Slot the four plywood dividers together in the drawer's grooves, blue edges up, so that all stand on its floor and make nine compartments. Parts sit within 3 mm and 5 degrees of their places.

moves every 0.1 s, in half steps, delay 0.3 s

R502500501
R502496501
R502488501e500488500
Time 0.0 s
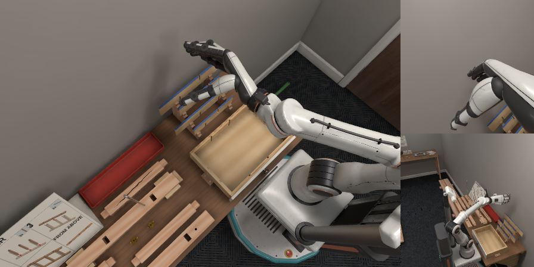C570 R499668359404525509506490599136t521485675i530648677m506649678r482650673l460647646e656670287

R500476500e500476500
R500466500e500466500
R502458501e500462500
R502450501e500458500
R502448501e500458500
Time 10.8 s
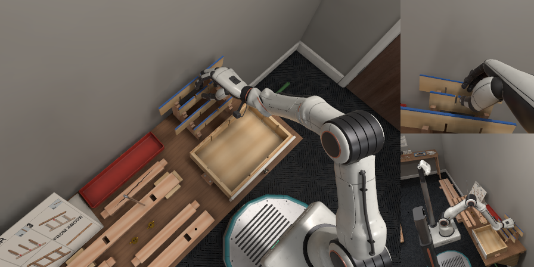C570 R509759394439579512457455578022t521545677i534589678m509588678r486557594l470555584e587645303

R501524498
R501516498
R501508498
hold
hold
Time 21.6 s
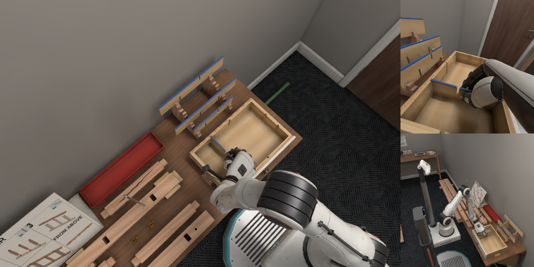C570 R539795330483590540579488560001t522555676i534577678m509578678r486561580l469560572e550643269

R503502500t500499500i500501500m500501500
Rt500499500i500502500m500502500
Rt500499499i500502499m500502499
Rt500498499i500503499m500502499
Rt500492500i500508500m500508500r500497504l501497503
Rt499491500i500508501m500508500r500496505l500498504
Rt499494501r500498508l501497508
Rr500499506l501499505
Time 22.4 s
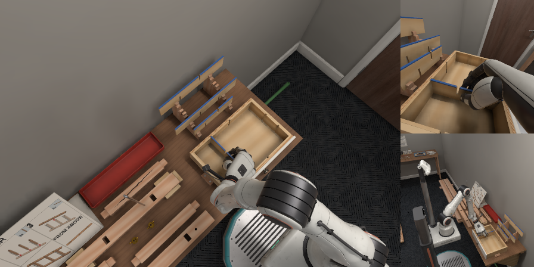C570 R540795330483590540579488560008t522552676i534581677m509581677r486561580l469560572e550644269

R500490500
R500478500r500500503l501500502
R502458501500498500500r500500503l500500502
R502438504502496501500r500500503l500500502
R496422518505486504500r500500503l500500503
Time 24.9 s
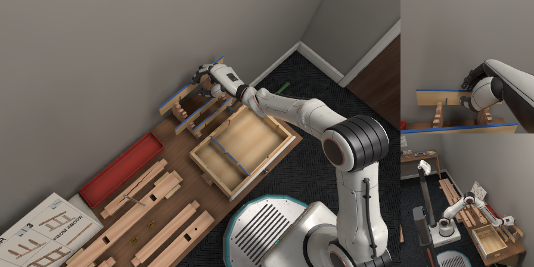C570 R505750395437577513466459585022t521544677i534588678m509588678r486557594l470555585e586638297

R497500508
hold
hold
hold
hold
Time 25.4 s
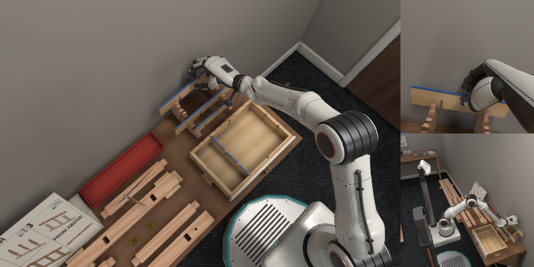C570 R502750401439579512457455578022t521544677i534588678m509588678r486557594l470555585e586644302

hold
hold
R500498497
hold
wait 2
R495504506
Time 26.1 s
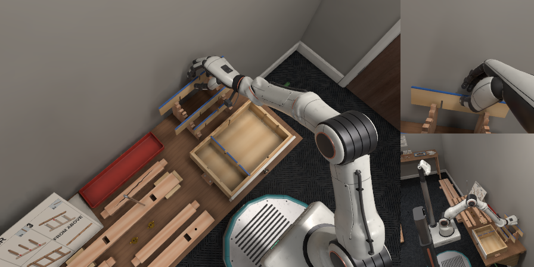C570 R502750400439579512457455578022t521544677i534588678m509588678r486557594l470555585e585644302

R490510513
R493520509
R499526502
R501526498
R501524498
R501518498
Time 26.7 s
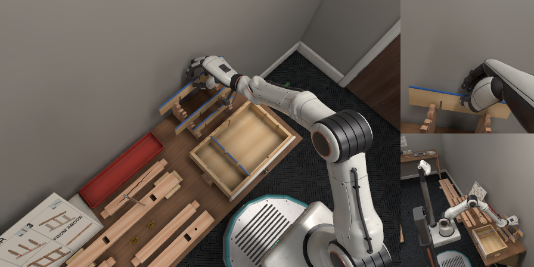C570 R501753403439579512457455578022t521544677i534588678m509588678r486557594l470555585e584647304

R501514498
R501506498
hold
hold
R501498498
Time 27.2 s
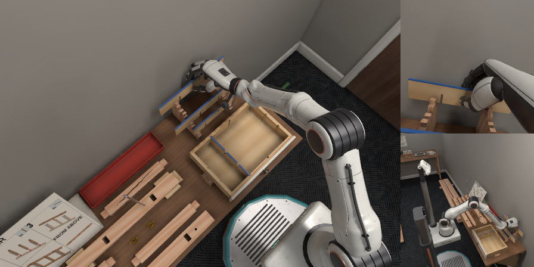C570 R501760403439579512457455578022t521544677i534588678m509588678r486557594l470555585e583651306

Rt500504499i499497500m500498500
Rt500507499i499495500m500496500
Rt500506500i500495500m500496500
Ri500495500m500495500
Rt500503500i500495500m500495500
Rt500505500i500494500m500495500
Rt500505500i500494500m500495500
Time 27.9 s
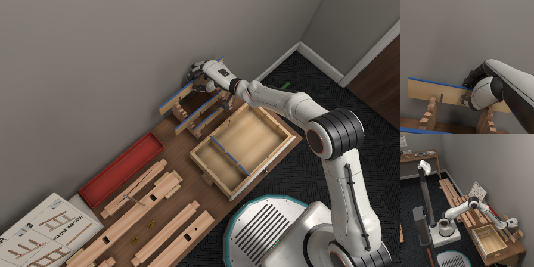C570 R501760403439579512457455578013t521550676i533583678m509585678r486557594l470555585e583651306

Rt500499500i500499500m500499500
Rt501512496i498493497m499495498r500500498l500501498
Rt502524491i497489495m499491495r500500496l501500496
Rt504533486i497485493m499486492r500500496l501501496
R501494498498500499500m499487493r500500496l501501496
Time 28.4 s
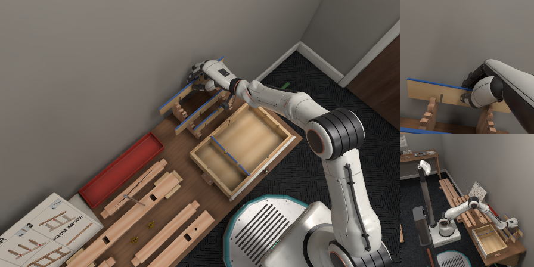C570 R501760403439579512457455578006t521551677i534578679m509579678r486557594l470555585e583651306

R500490500497498498500i497485494m499486493r500500496l501501496
R499486502494496495500i496485494r500500496
R500484500492496494500r500501496l500501497
R500482500492496491500r500501496l500501497
R501482498489496489500
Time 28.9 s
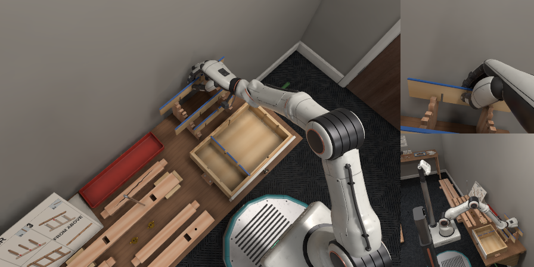C570 R501760402441580510456457579001t521555676i534577678m509578677r486557587l470557578e584650306

R502474497487494487500r499501496l500501497
R504468498486494486500
R507458495484494485500
R509450492486494486500m499487494r500502499l500501499
R510450490489494489500
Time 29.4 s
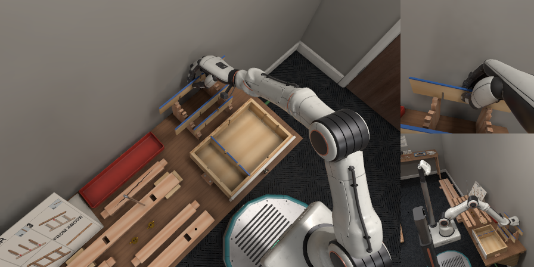C570 R501756402447585499449469580000t521555676i534576677m509578677r486558582l470558574e584648304

R509460492491494493500
R507480495r499502499
R502492497498498499500
hold
hold
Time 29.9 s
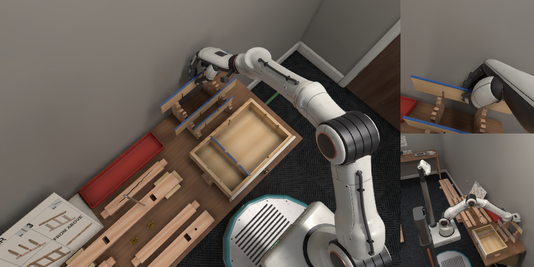C570 R503745400457589486442485580000t521555676i534576677m509577677r486560580l469560572e586643301

hold
R519492479
R538488459498500499500
R554488441
R563494430
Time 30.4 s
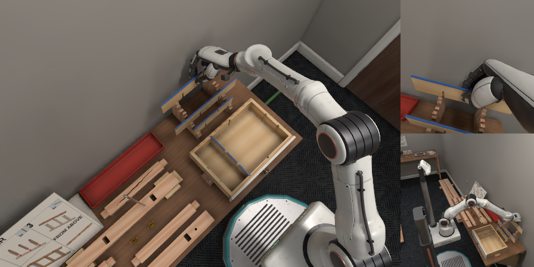C570 R504744399458589485442486580000t521555676i534576677m509577677r485561579l469560572e586643301

R568506424498498499500
R569518422
R568536424497498498500
R564548428
R561558433498498499500
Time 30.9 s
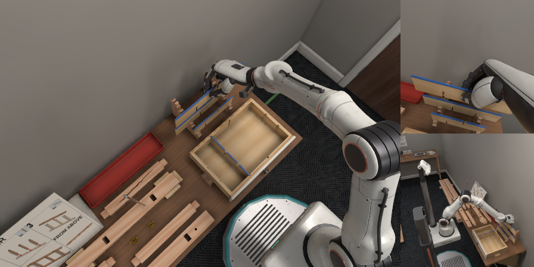C570 R519744382458590485442486580000t521555676i534576677m509577677r485561579l469560572e593631291

R558566433
R556564435498500499500
R559560432
R564546428500500500500
R567532428
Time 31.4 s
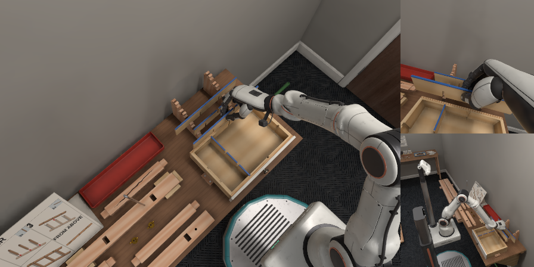C570 R537761362459590485442487580000t521555676i534576677m509577677r485561579l469560572e600627287

R568514424500500500500
R563500427
R553500440
R543510452498500499500
R528520468
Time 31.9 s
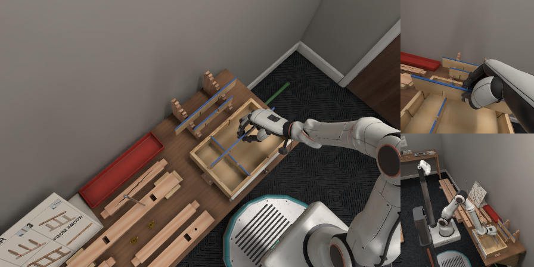C570 R553768344458590487443485581000t521555676i534576677m509577677r485561579l469560572e606625286

R514522483
R506514492498498499500
hold
hold
hold
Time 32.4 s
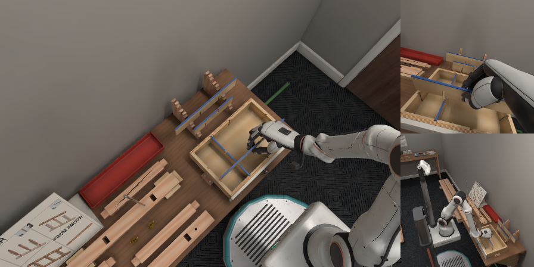C570 R562772335459590487443485581000t521555676i534576677m509577677r485561579l469560572e611624284

hold
R500502500501500498500
R502506501501500496500
R502508501501500496500
R500508503502498497500
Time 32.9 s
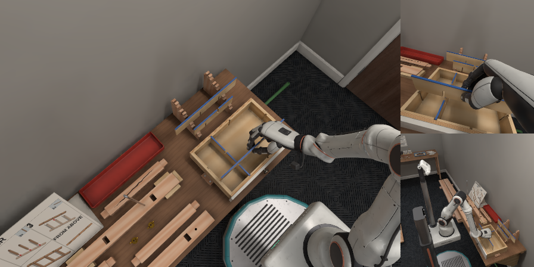C570 R562772335459590487443486581000t521555676i534576677m509577677r485561579l469560572e611624285

hold
hold
hold
R501498498
hold
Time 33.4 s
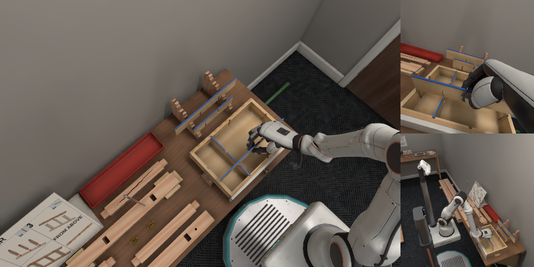C570 R562774335462592488442486580000t521555676i534576677m509577677r485561579l469560572e610625286

hold
R500502500
R502506501
R503508500
R501508498
R498506496
R498506496499500502500
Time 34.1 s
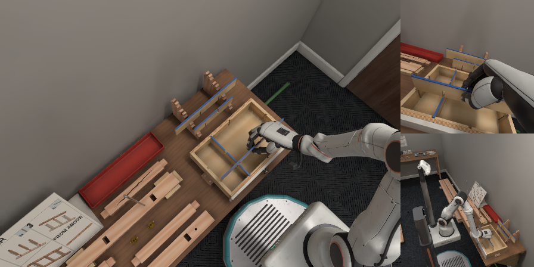C570 R562776336462592488442486580000t521555676i534576677m509577677r485561579l469560572e610626287

R500510497
R502512501499502502500
R502510501
R503504500499500502500
R503500500
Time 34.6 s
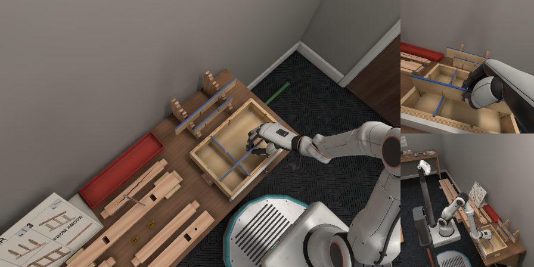C570 R562779335461591487442486580000t521555676i534576677m509577677r485561579l469560572e610628290

hold
hold
R500512500
R502524501
R501526498
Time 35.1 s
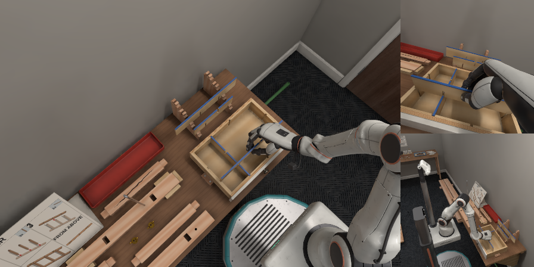C570 R562779335460591486442486580000t521555676i534576677m509577677r485561579l469560572e611629291

R501520498500500500500
R501514498
R501510498
R500504497
R498502499
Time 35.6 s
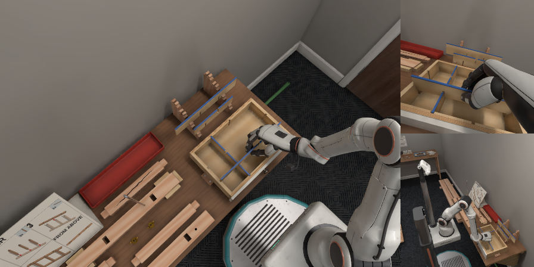C570 R563785336460591486442487580000t521555676i534576677m509577677r485561579l469560572e611633296

R498502499
R502504501
R503510500
R501516498
R500522497
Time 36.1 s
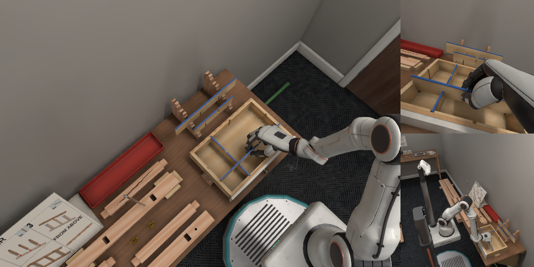C570 R562787336460591486442487580000t521555676i534576677m509577677r485561579l469560572e611635298

R500526497
R500522497
R500516497
R500510500
R500506500
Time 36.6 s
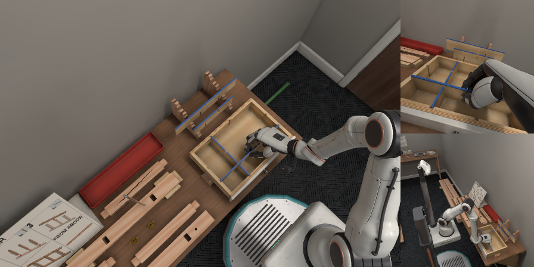C570 R562793335460591486442487580000t521555676i534576677m509577677r485561579l469560572e611639303

R501504498
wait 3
Rt502516495i498493498m499493497
Rt499500500i500499500m500499500
Rt500499500i500501500m500501500
Rt500499500i500501500m500501500
Rt500499499i500502499m500502499
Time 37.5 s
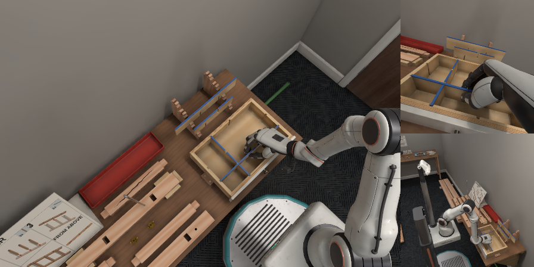C570 R562795335460591486442486580001t522555676i533576678m509578677r485561579l469560572e611642305

Rt500498499i500503499m500503499
Rt500492500i500510500m500508500r500498505l501497503
Rt500492501l500498504
Rt500495501m500505501r500497509l501497508
Rr500499506l501500505
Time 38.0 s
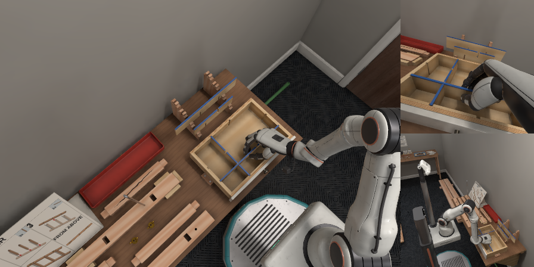C570 R562795335460591486442487580008t521551675i534580677m509581677r485561580l469559572e611642305

R500490500r500500505l501500503
R500478500r500500503l500500502
R500460500r500499504l500500502
R497442500r500500503l500500502
R484434513505502504500r500499502l501500502
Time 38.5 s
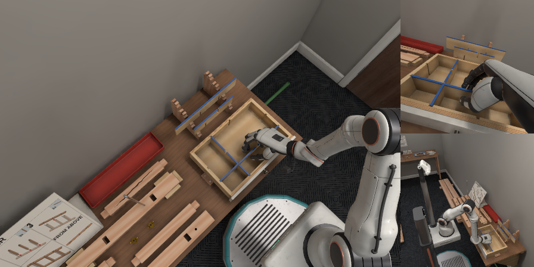C570 R562794336460591486442487580022t521545677i534588678m509588678r486558590l469557580e611641305

R465434538511504509500
R447446557513504513500l501499501
R437462567514506514500l501499501
R433476572514506514500
R430484575513506516500l500500501
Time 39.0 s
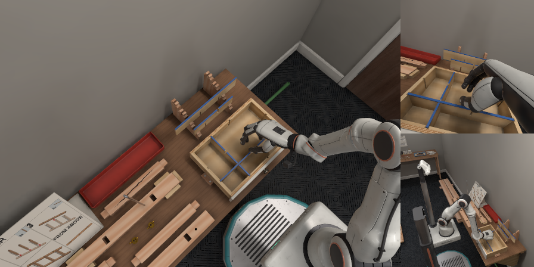C570 R557778342456590492445480581022t521545677i534588678m509588678r486557594l470556584e609631294

R433492575513506516500
R437500570512506514500
R442504564513506513500
R452508554511506511500
R464508543508504509500
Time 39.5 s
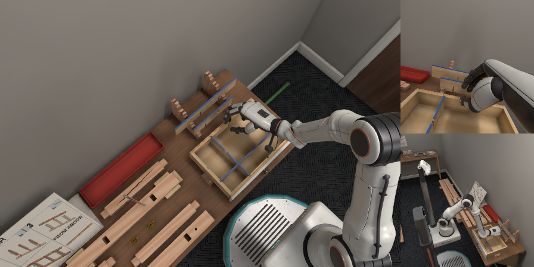C570 R538773363445584504452464580022t521545677i534588678m509588678r486557594l469555585e600636299

R474506530506502505500
R484504518505502504500
hold
hold
hold
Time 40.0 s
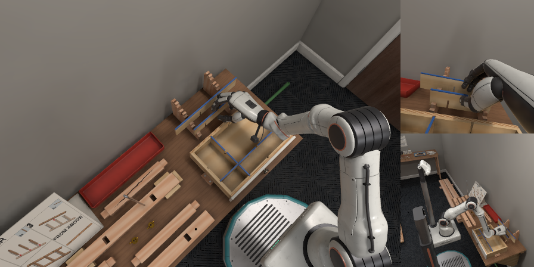C570 R527774375440579511456456578022t521545677i534588678m509588678r486557594l469556585e594645306

R492504507
R483510512
R487520507
R497528500
R501528498
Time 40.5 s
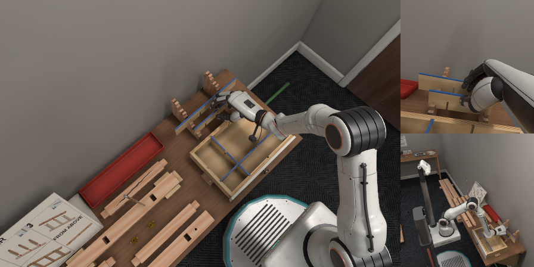C570 R525775377439579512457455578022t521545677i534588678m509588678r486557594l469556585e593647307

R501524498
R501518498
R501516498
R501508498
hold
